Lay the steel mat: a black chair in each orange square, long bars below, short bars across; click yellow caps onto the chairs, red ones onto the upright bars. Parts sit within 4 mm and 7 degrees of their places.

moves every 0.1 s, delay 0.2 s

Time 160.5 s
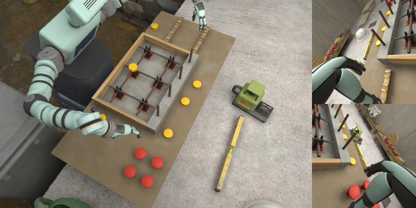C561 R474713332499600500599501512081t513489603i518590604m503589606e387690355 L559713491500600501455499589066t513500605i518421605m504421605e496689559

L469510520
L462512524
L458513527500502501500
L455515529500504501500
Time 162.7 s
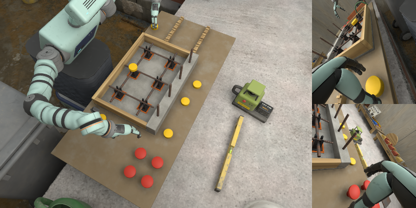C561 R474713332499600500599501512081t513489603i518590604m503589606e387690355 L501743527500600500496500600066t513500605i518421605m504421605e448695599

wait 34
L500503500501501500500t500497500i500505500m500505500
L501508499
L500511499i500505500m500505500
L499512501t500497499i500505500m500505500
L499508501i500505500m500505500
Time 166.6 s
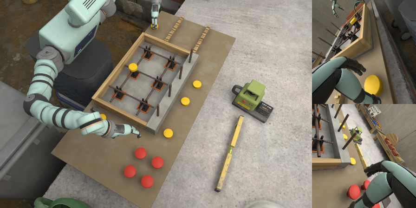C561 R474713332499600500599501512081t513489603i518590604m503589606e387690355 L501746527500600500497500600060t513498605i518425605m504425605e449695599

L499505500t500497500i500505500m500505500
L499502500t500495500i500505500m500505500
Lt500494500i500505500m500505500
Li500505500m500505500
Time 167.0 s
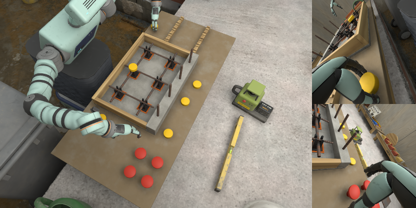C561 R474713332499600500599501512081t513489603i518590604m503589606e387690355 L501750527500600500497500600051t513495604i518431605m504431605e450695599

Lt500495500i500505500m500505500
Lt500495500i500505500m500505500
Lt500499500i500501500m499500500
Lt500493499i500504499m500501499
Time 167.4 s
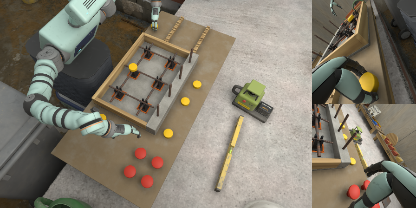C561 R474713332499600500599501512081t513489603i518590604m503589606e387690355 L501750527500600500497500600041t513490604i518436606m504436605e450695599

Lt501486499i500507499m500503499
L499495500t501482498i499510498m500505499
L500490499
L502485494t501483498i499512498m500508499
L504481488t501483497
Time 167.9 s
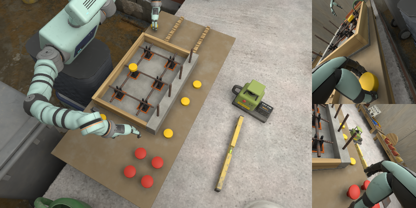C561 R474713332499600500599501512081t513489603i518590604m503589606e387690355 L501749527500600500497500600039t513488605i518436605m503436605e450694599

L507478479
L510477470
L512477463
L512477458
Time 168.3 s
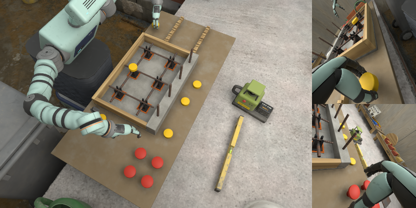C561 R474713332499600500599501512081t513489603i518590604m503589606e387690355 L504741519500600501497499600039t513488605i517437605m503437606e458693595

L512478455
L511480454
L511482453501503499500
L511485452504507498500e542494455
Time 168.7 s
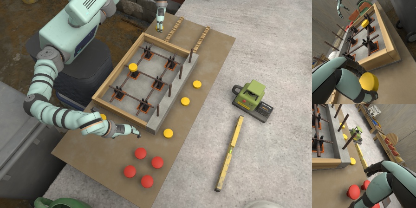C561 R474713332499600500599501512081t513489603i518590604m503589606e387690355 L510732500499600501497499600039t513489605i517437605m503437606e476691584

L511488451506509497500
L511491450506511497500
L511494450506511497500t500482497m501506498
L512497452506510496500
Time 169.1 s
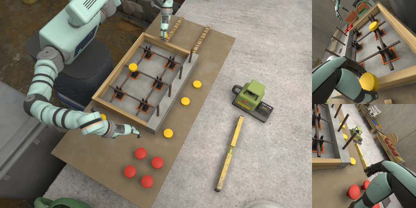C561 R474713332499600500599501512081t513489603i518590604m503589606e387690355 L515726479502600508508492599039t513489605i517437605m503437606e493689563

L512499456504508497500
L511502461502505498500
L509504469501502498500e506500463
L507505477
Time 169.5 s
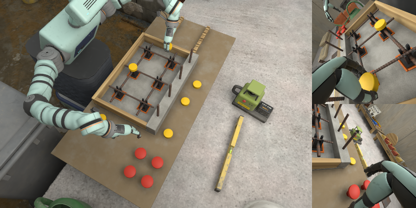C561 R474713332499600500599501512081t513489603i518590604m503589606e387690355 L521725458506599515521484596039t512488605i517437605m504437605e501688539

L504504486
L502505494
hold
L501500501
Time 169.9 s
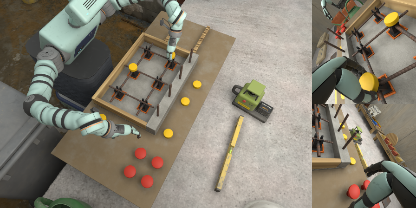C561 R474713332500600500599500512081t513489603i518590604m503589606e387690355 L523728449508598516522482596039t512488605i517437605m504437605e502688531

L500498501
hold
hold
hold
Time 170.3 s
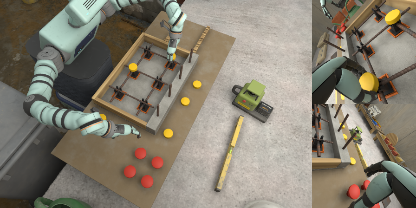C561 R474713332499600500599500512081t513489603i518590604m503589606e387690355 L524729448508598516522483596039t512488605i517437605m504437605e502688531

L499499502
L499499503
hold
hold
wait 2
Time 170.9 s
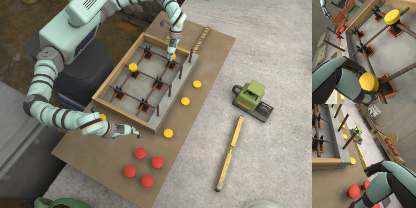C561 R474713332499600500599501512081t513489603i518590604m503589606e387690355 L524729449508598516522483596039t512488605i517437605m504437605e502688532

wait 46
L499502500500501498500
L498506499501501496500
L498506500
L499503502
L501501504
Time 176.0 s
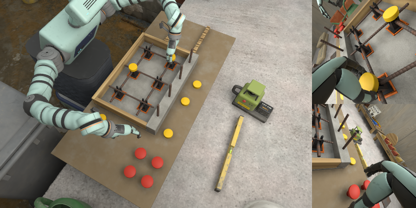C561 R474713332499600500599501512081t513489603i518590604m503589606e387690355 L524731448512598517522481596039t512488605i517437605m504437605e502689532

L502500505499500500500t502482497i500511498m499507498
L502500505495500503500
L501500504490500505500
L500502503490500505500
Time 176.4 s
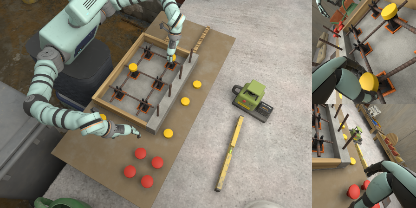C561 R474713332500600500599500512081t513489603i518590604m503589606e387690355 L524732449510599514523484596039t513488605i518437605m503437605e503690534

L499503502492500504500
L499501501495500503500
hold
hold
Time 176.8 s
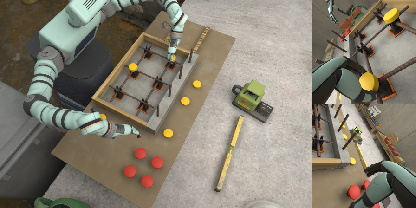C561 R474713332499600500599501512081t513489603i518590604m503589606e387690355 L524733449504600502523498597039t513488605i518437605m502437605e503694539

hold
hold
hold
Lt500482497m501506499
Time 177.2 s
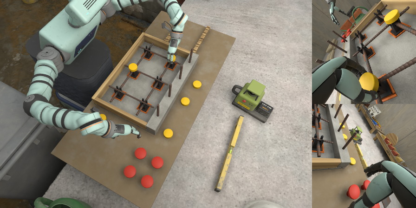C561 R474713332500600500599500512081t513489603i518590604m503589606e387690355 L524733449503600502523498597039t513488605i518437605m502437605e503694539

hold
hold
hold
hold
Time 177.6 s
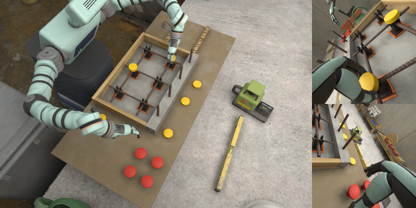C561 R474713332499600500599501512081t513489603i518590604m503589606e387690355 L524733449503600502523498597039t513488605i518437605m503437605e503694539

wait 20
Lt500485497i499509498
L499497501t500494499i500504499m500502499
Lt500501500i500499500m500499500
L499496501
L500493501t500501500i500498500m500498500
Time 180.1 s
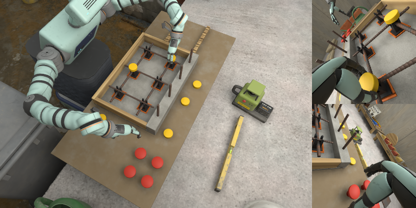C561 R474713332499600500599501512081t513489603i518590604m503589606e387690355 L524733449503600502523498597040t512489604i518437605m503437605e503694539

L500489501t500502500i500498500m500497500
L500487504t500504500i500495500m500495500
L500488509499500501500t500506500i500492500m500492500
L502493515499500502500t500503500
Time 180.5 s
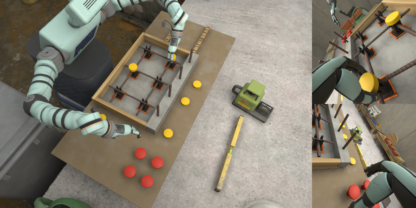C561 R474713332499600500599501512081t513489603i518590604m503589606e387690355 L525730450503600502523498597045t512491604i518434605m503434605e503693539

L504498519i500496500
L503501517500500502500
L502503512
L501507507
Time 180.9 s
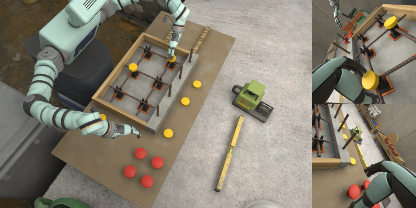C561 R474713332499600500599500512081t513489603i518590604m503589606e387690355 L526728456501600501523499597055t512495604i518427605m503427605e502694544

L499510503
L499512502m501501500
L500514501
hold
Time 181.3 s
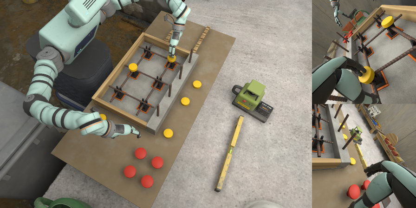C561 R474712332500600500599500512081t513489603i518590604m503589606e387690355 L526730458500600499523501597056t512495604i518427605m503426605e502695546

L501513501503500500500m501502501
hold
Lm501502502
hold
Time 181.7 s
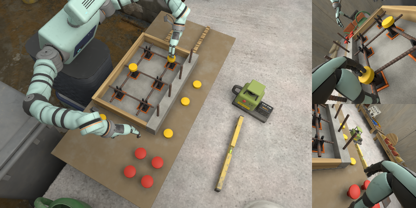C561 R474713332500600500599500512081t513489603i518590604m503589606e388690355 L526730458500600497522503597056t512495604i518427605m503426604e502696546

hold
Li499500501
Lm501502502
hold
Lm502502502
L500513502
Le501499495
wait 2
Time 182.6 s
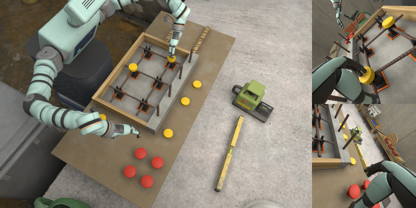C561 R474713332500600500599500512081t513489603i518590604m503589606e388690355 L526730458500600496522504597055t512495604i518427605m503427605e502695546

Lm502502502
hold
Li499499500
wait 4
Li498499500
hold
Lm503502502
Li498498500
hold
L500512502t500503500i499495500m503498503
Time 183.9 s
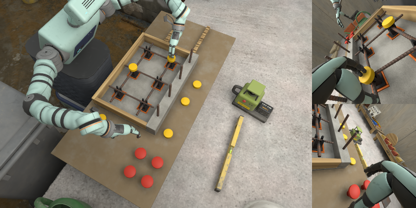C561 R474713332500600500599500512081t513489603i518590604m503589606e388690355 L526730458500600496522503597055t512495604i517427605m504427605e502695546

L500509502t500509500i499488499m503490502
L500503502t500514499i499483498m503482501
L499493501t501513499i501485498m503478501
L500482501503499500500i501494499m502477499
L504470505502495500500i501500500m500491498
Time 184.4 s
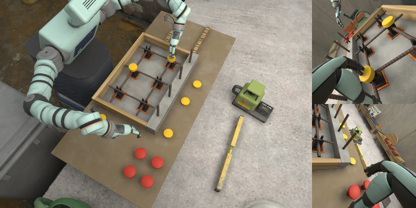C561 R474713332499600500599501512081t513489603i518590604m503589606e387690355 L527729458500600499522501597080t512507604i516411604m506414607e502694546

L509466511501491500500t500501500m497502499
L518469518500487500500m497506500
L526476523500484500500m498505500
L529484527501482500500m499503500e495492507
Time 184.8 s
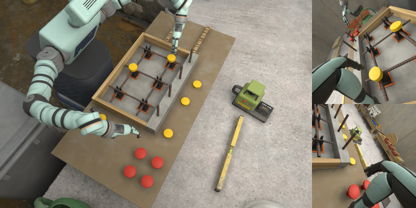C561 R474712332500600500599500512081t513489603i518590604m503589606e387690355 L531716463500600500510500600080t513511603i517414605m504407605e500689547

L529491529501481500500
L529495531500482500500
L529498531500483499500
L528499531500483499500
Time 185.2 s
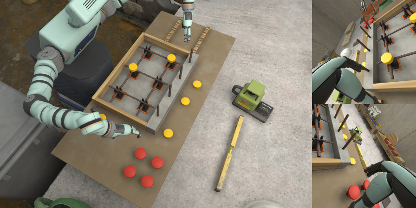C561 R474712332500600500599500512081t513489603i518590604m503589606e387690355 L544711475499600500482500598080t513511603i517414605m503410605e497686552

L526499529500485500500
L522500525500488500500
L517501519500491500500
L511503512501495499500
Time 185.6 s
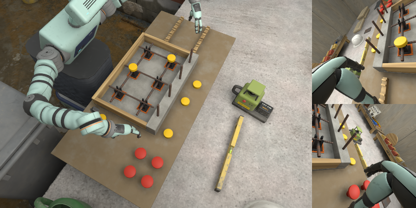C561 R474712332500600500599500512081t513489603i518590604m503589606e387690355 L556711488499600500460500592080t513511603i517414605m503410605e496687556

L505504506501497499500
L501503502
hold
hold
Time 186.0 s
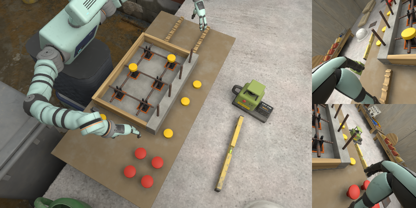C561 R474713332500600500599500512081t513489603i518590604m503589606e387690355 L560713491500600500455499589080t513511603i517414605m503410605e496688557

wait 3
L498499500
L498499499
hold
hold
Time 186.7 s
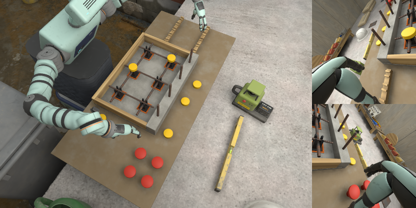C561 R474713332499600500599501512081t513489603i518590604m503589606e387690355 L560713491500600501455499589080t513511603i517414605m503410605e496688557

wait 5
R498499502 L498499502 B501500500
R496499503 L496499503 B503500500
R494499503 L494499503 B505500500
R493499503 L493499503 B507500500
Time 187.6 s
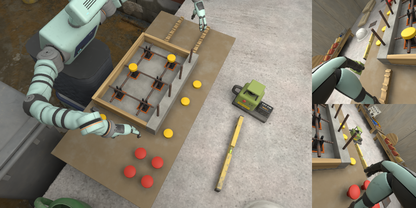C561 R474713332500600500599500512081t513489603i518590604m503589606e387690354 L559713491500600501455499589080t513511603i517414605m503410605e496688557

R492499504 L492499504 B509500500
R491499506 L490498505 B511500500
R489499507 L489498506 B512500500
R488498507 L488499507 B513500500
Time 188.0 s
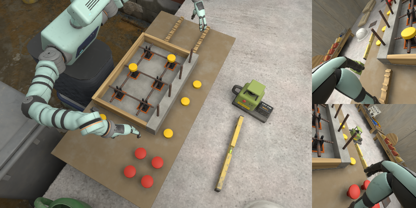C561 R474713332500600500599500512081t513489603i518590604m503589606e386690352 L559713491500600501455499589080t513511603i517414605m503410605e498688559

R486498507 L486499507 B514500500
R486499507 L486498508 B515500500
R486499507 L486498508 B515500500
R486498508 L486499508 B515500500
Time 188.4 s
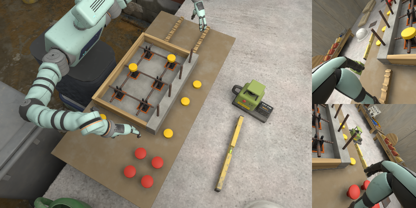C561 R474713332500600500599500512081t513489603i518590604m503589606e385690349 L559713491500600500455500589080t513511603i517414605m503410605e500688562

R485498508 L485499508 B516500500
R486498508 L485498508 B516500500
R487499508 L487499507 B515500500
R487499507 L487499507 B514500500
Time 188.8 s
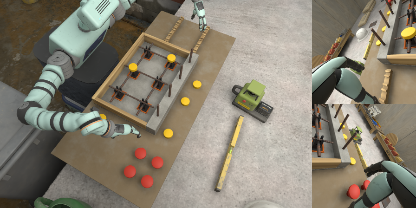C561 R474713332500600500599500512081t513489603i518590604m503589606e384690346 L559713491500600501455500589080t513511603i517414605m503410605e502689564

R487498507 L487498507 B514500501
R488498507 L488498506 B513500501
R490499506 L490499506 B511500500
R491499505 L491499505 B509500499
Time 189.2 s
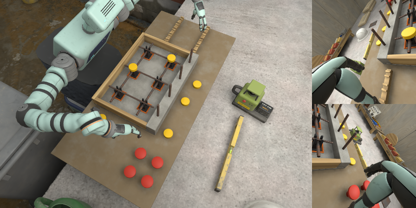C561 R475713332500600500599500512081t513489603i518590604m503589606e384690344 L560713491500600501455500589080t513511603i517414605m503410605e504689565

R491497504 L492498504 B508500500
R494498503 L494498503 B506500500
R496499502 L496498503 B504500500
L497498502
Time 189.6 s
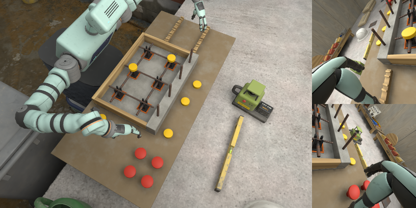C561 R475713332500600500599500512081t513489603i518590604m503589606e384690343 L560713491500600501455499589080t513511603i517414605m503410605e505689566

hold
hold
R499498501
hold
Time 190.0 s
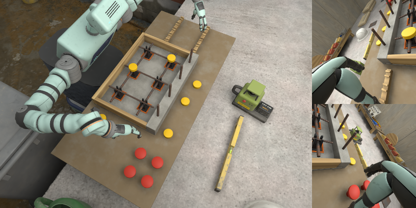C561 R474713332500600500599500512081t513489603i518590604m503589606e383690343 L560713491500600501455499589080t513511603i517414605m503410605e506689566

hold
hold
hold
hold
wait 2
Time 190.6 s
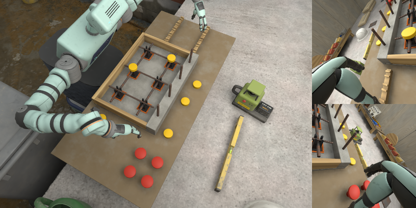C561 R474713332499600500599501512081t513489603i518590604m503589606e383690342 L560713491500600501455499589080t513511603i517414605m503410605e506689566

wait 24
R496500503t500506502i499495502m500499500 L499499497500501500500t500498501i501500500m500502500
R493501507t500510502i499491502m500493500 L500500492500503500500t500493501i500503500m500508500
R488504512t500509501i500492501m500489500 L501503484500505499500t500490501i500503500m500511500
R483507518m500495500 L501507477500508499500t500495501i500501499m500505500
R477512523t500503500i500497500m500496500 L502510470500512498500i500498499m500505500
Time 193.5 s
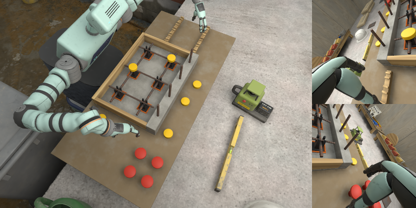C561 R472714335500600500599500512073t513497605i517582606m503584606e380690343 L560714487500600501459499591076t513506604i517419607m503417605e508689563

R472517527t500502500i500499500m500499500 L503512465500514498500t500499500
R469523530502499500500t500508501i500495501m500496500 L503514463500516498500i500493498
R468527531505497501500t500501500i500501500m500500499 L503515464500518497500t499499499i500492498
R467528530510494502500t500506500i500496500m500498500 L502515466500518497500t499501500i500494498
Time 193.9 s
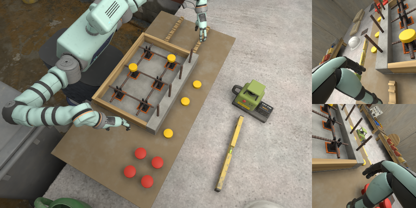C561 R460722346500600500599500512066t513501605i518579606m503580606e365691349 L562720472503600501479499598069t513502605i517420607m503421605e516690553

R467528529513492502500t500497499i500501499m501500500e477507514 L502515467500518497500t500495501i501500500m500502500
R469525528514491503500m500499500 L500515467500518497500t500498500i501500500m500500499
R471521526513492503500 L499515467499518497500i500504500m500499500e514509466
R475517522510494502500 L497513466499518497500m500499500
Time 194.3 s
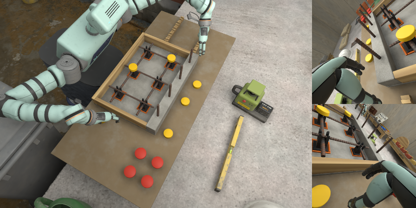C561 R446735359496599516597500523063t513502605i518578605m504579605e353693357 L563727456507600500507499600068t513500605i518416606m503422605e524694539

R481513518507496502500 L496512465499518497500
R488509511 L495513464499518498500i500501500
R494507506 L494513462499518498500t500493500i500502500m500503500
L494513462498517497500t500500499i500501500m500500501
